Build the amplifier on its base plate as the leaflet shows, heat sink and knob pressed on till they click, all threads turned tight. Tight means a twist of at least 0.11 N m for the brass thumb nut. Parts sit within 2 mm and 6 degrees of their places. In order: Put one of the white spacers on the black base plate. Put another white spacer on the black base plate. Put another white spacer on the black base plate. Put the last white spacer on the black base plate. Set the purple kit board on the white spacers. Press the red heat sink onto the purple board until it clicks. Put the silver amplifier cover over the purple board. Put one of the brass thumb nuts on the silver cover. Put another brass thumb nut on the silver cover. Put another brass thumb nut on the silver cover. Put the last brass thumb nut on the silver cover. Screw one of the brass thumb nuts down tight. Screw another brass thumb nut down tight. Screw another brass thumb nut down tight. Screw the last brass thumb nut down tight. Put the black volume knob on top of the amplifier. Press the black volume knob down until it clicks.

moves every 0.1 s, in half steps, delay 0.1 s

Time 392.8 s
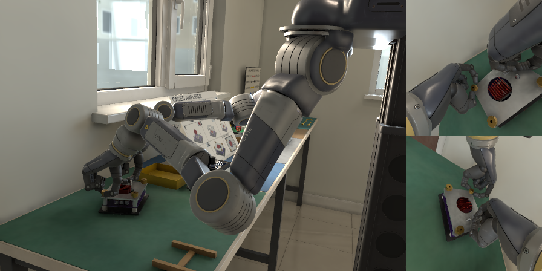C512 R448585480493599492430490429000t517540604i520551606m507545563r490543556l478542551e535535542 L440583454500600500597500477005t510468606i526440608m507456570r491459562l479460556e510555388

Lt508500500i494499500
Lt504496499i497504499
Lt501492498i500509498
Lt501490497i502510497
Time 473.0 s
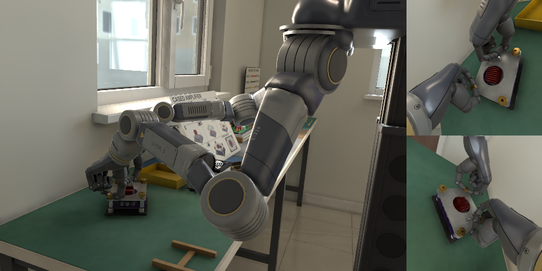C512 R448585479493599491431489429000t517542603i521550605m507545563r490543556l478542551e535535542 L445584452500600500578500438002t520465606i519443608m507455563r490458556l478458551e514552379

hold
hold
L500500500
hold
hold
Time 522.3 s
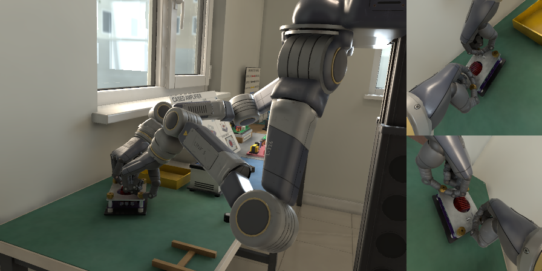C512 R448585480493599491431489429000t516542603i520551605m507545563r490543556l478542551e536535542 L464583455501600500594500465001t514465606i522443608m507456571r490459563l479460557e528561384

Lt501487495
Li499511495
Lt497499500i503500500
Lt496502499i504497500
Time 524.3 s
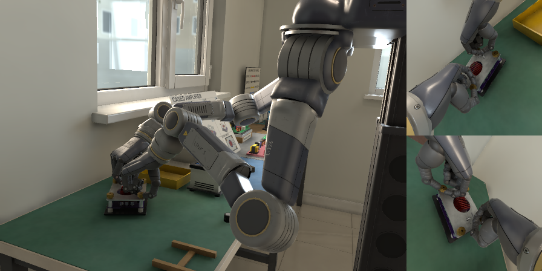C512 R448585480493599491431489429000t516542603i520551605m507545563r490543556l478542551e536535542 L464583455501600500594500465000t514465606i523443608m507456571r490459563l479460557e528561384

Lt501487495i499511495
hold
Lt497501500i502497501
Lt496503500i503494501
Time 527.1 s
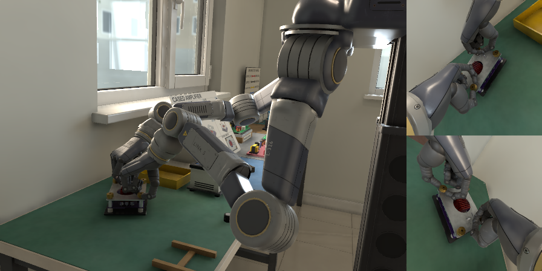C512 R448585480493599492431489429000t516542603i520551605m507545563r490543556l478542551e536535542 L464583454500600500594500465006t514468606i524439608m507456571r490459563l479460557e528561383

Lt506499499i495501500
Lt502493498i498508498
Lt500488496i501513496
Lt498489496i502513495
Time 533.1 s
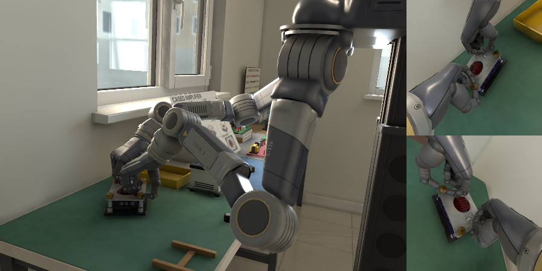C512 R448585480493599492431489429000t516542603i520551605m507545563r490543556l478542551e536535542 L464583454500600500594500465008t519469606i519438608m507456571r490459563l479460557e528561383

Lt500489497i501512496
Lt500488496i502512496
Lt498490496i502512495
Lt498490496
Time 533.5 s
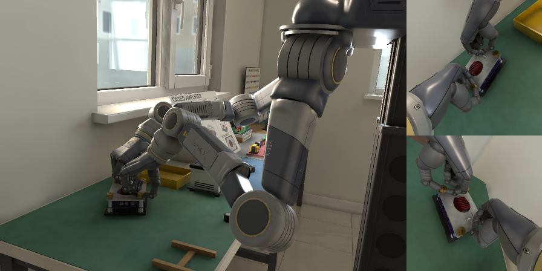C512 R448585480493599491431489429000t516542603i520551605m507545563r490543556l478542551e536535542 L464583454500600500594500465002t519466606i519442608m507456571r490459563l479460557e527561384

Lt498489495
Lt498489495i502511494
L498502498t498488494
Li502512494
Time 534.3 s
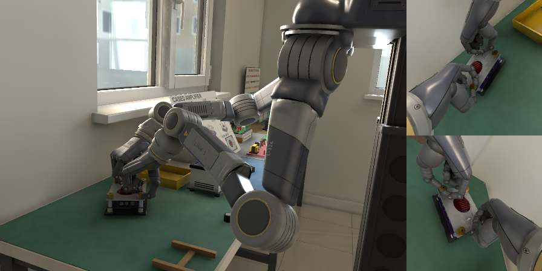C512 R448585480493599492431489429000t516542603i520551605m507545563r490543556l478542551e536535542 L464583454500600500594500465000t510463606i526447607m507456571r490459563l479460557e528561384

Lt496503500i503494501
Lt498503500
Lt502503500i498495500
Lt508503500i493495500
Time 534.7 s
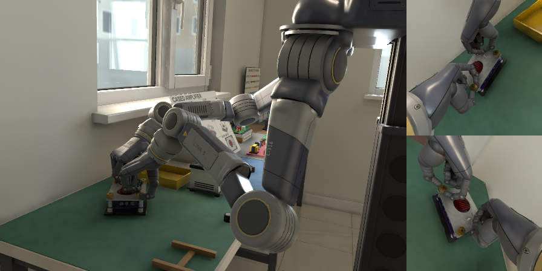C512 R448585480493599492431489429000t516542603i520551605m507545563r490543556l478542551e536535542 L464584454500600500594500465003t508466606i528440608m507456571r490459563l479460557e528561384

Lt510503500i490496500
Lt509501499i493498500
Lt505497499i497504499
Lt502491497i501511497
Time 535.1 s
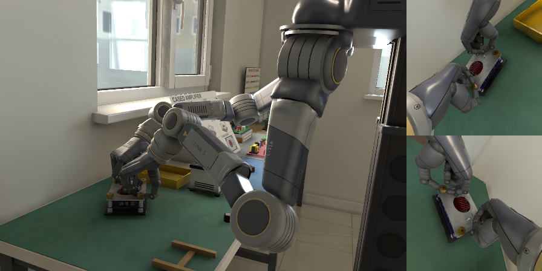C512 R448585480493599492431489429000t516542603i520551605m507545563r490543556l478542551e536535542 L464584454500600500594500465006t519468606i519438607m507456571r490459563l479460557e528561383

Lt501488496i502513496
Lt498489496i502512495
hold
Lt498490495
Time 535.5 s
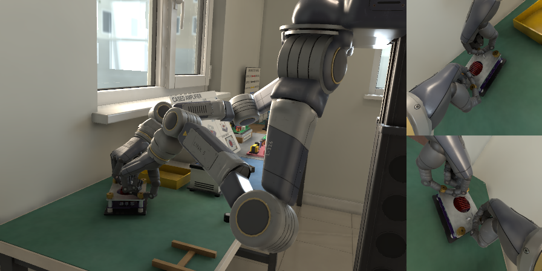C512 R448585480493599491431489429000t516542603i520551605m507545563r490543556l478542551e536535542 L464583454500600500594500465002t518465606i520442608m507456571r490459563l479460557e528561384

Lt498489495
Li501511495
Lt499488495
Li500511495
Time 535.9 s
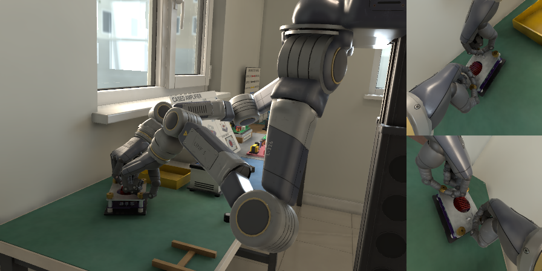C512 R448585480493599491431489429000t516542603i520551605m507545563r490543556l478542551e536535542 L464583455500600500594500465000t514465606i524444608m507456571r490459563l479460557e528561384

Lt501487495
Lt501487495i496509495
Lt497500500i502498501
Lt495503500i504496501
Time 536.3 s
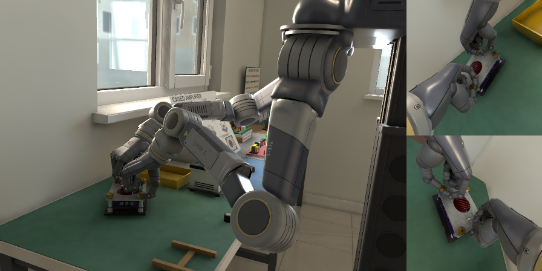C512 R448585480493599491431489429000t516542603i520551605m507545563r490543556l478542551e536535542 L464583455500600500594500465000t510464607i524445608m507456571r490459563l479460557e528561384

Li506496500
Lt500502499i501496499
Lt506503499i495496499
Lt510503500i491496500
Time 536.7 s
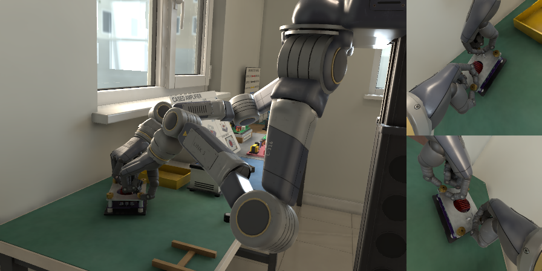C512 R448585480493599492431489429000t516542603i520551605m507545563r490543556l478542551e536535542 L464583454501600500594500465005t509467606i527440607m507456571r490459563l479460557e528561383

Lt510502500i491497500
Lt506499500i495501500
Lt503493498i499508498
Lt501489496i502513496
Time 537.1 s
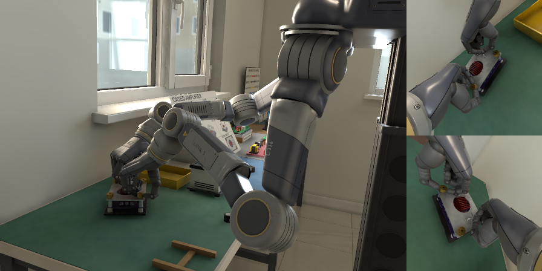C512 R448585480493599492431489429000t516542603i520551605m507545563r490543556l478542551e536535542 L464584454500600500594500465006t519468606i518439607m507456571r490459563l479460557e528561383

Lt498489496i502513495
hold
Lt498489495
hold
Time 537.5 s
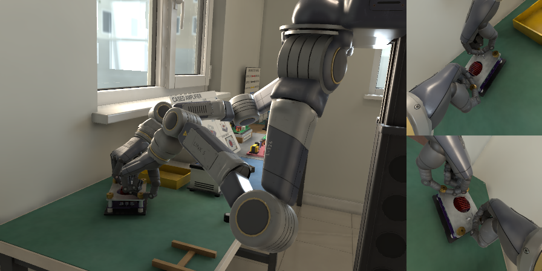C512 R448585480493599491431489429000t516542603i520551605m507545563r490543556l478542551e536535542 L464583455500600500594500465002t517466606i518442608m507456571r490459563l479460557e527561384

Lt499488494i503511494
hold
Lt499487495i502512495
Li499511495
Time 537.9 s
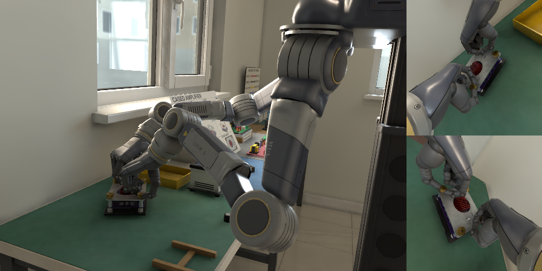C512 R448585480493599491431489429000t516542603i520551605m507545563r490543556l478542551e536535542 L464584454501600500594500465000t513465606i524444608m507456571r490459563l479460557e528561384

Lt501487495i497510495
Lt498499500i502500500
Lt496501500i504498500
Lt496502499i505496500
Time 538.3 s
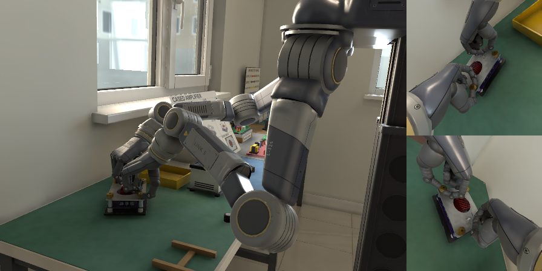C512 R448585480493599491431489429000t516542603i520551605m507545563r490543556l478542551e536535542 L464583454500600500594500465000t509465607i527444608m507456571r490459563l479460557e528561384

Lt498502499i502496500
Lt504503500i497495500
Lt509503500i492496500
Lt511502500i490497500
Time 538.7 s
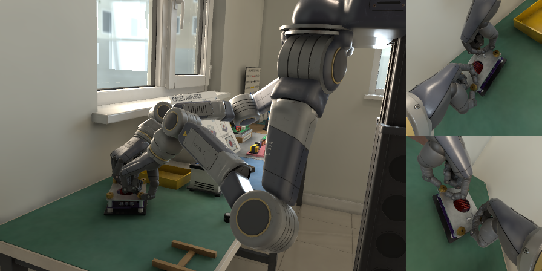C512 R448585480493599492431489429000t516542603i520551605m507545563r490543556l478542551e536535542 L464583454500600500594500465006t512468606i525439607m507456571r490459563l479460557e528561383

Lt508500499i494499500
Lt504496498i498505498
Lt501490497i501511496
Lt501488496i502513496
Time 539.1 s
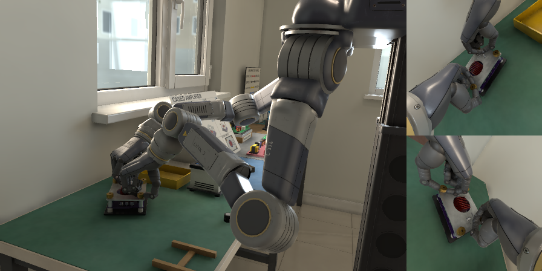C512 R448585480493599491431489429000t516542603i520551605m507545563r490543556l478542551e536535542 L464584454500600500594500465004t519467605i519440607m507456571r490459563l479460557e528561383

Lt498489496i502512495
hold
hold
Lt499489495
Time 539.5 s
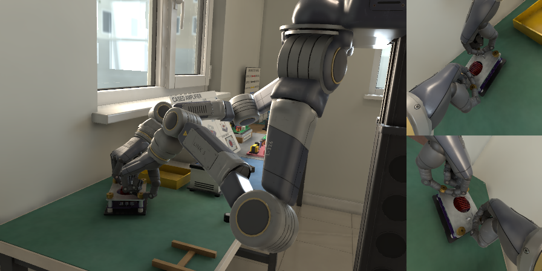C512 R448585480493599491431489429000t516542603i520551605m507545563r490543556l478542551e536535542 L464583455500600500594500465002t517466606i520442608m507456571r490459563l479460557e528561384

Lt499488495i501511495
hold
Lt499487495
Li499511495
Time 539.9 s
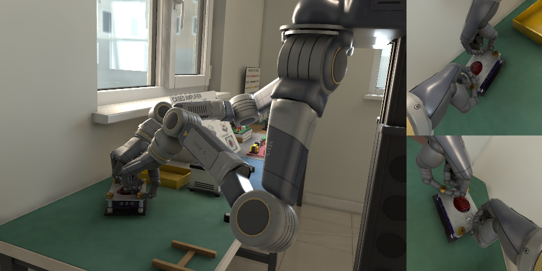C512 R448585480493599491431489429000t516542603i520551605m507545563r490543556l478542551e536535542 L464583455500600500594500465000t513465606i522443608m507456571r490459563l479460557e528561384

Lt501487495
Lt496500500i505501500
Lt495502500i507498500
Li506497499
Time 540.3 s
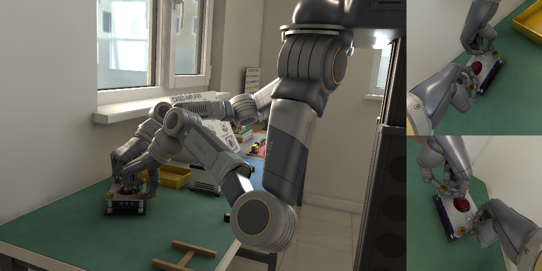C512 R448585480493599492431489429000t516542603i520551605m507545563r490543556l478542551e536535542 L464583454500600500594500465001t509465607i527443608m507456571r490459563l479460557e528561384

Lt501502499i500496499
Lt507503499i494495500
Lt511503499i491496500
Lt509502500i492498500
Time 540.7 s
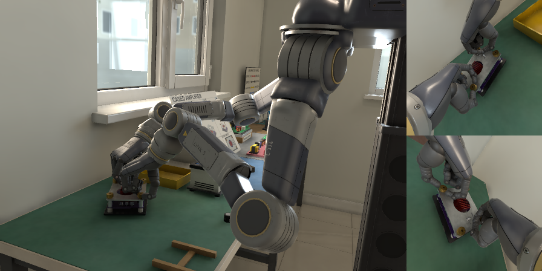C512 R448585480493599492431489429000t516542603i520551605m507545563r490543556l478542551e536535542 L464583454500600500594500465007t514468606i523438608m507456571r490459563l479460557e528561383

Lt505498499i496503499
Lt502492498i500509497
Lt501488496i502513496
Lt499489496i502512495
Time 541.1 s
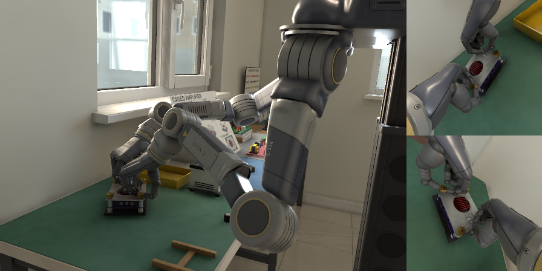C512 R448585480493599491431489429000t516542603i520551605m507545563r490543556l478542551e536535542 L464584454500600500594500465003t519466606i519441607m507456571r490459563l479460557e528561383

Lt498490496
Lt498489496i501511495
Lt498489495
hold
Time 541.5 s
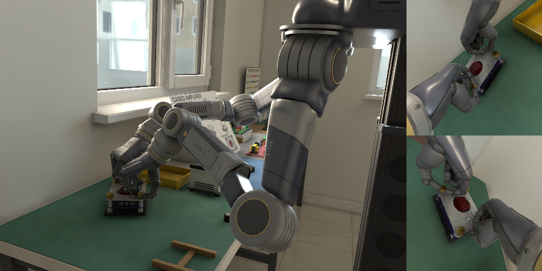C512 R448585480493599491431489429000t516542603i520551605m507545563r490543556l478542551e536535542 L464583455500600500594500465002t516465606i520442608m507456571r490459563l479460557e528561384

Lt499488494i501511494
Lt500487495
Li500511495
Lt502487495i499511495
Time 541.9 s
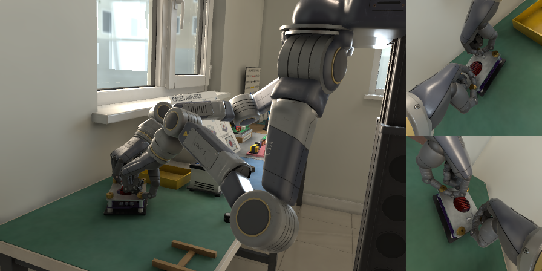C512 R448585480493599491431489429000t516542603i520551605m507545563r490543556l478542551e536535542 L464583455500600500594500465000t512464606i523444608m507456571r490459563l479460557e528561384

Lt497499500i504501500
Lt496502500i504497500
Lt496503500i503495501
Lt500502499i501496500
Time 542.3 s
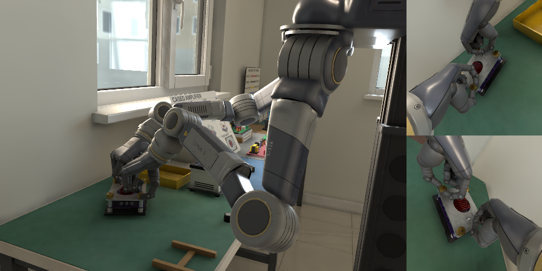C512 R448585480493599492431489429000t516542603i520551605m507545563r490543556l478542551e536535542 L464583454500600500594500465002t508466607i528442608m507456571r490459563l479460557e528561384

Lt505503499i496495500
Lt509503500i491496500
Lt510503500i490497500
Lt507500500i494500500
